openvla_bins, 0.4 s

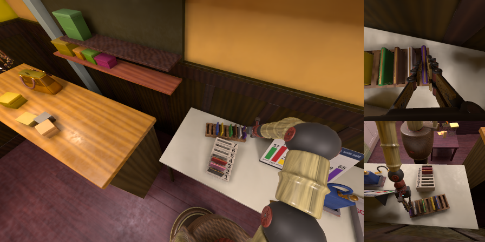R 506 80 1032, 10 8 99, 98 15 -11, 12. Camera 971, 0 -59 -81

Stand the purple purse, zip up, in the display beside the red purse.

128 121 120 128 128 128 17
